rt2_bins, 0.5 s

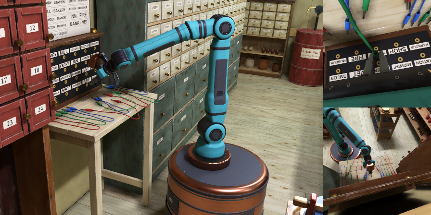R 652 324 126, 76 3 -65, -4 100 0, 12. Camera -354 1794 678, 35 -86 -36, -92 -39 4

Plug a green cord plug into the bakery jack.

0 148 127 131 127 128 126 255
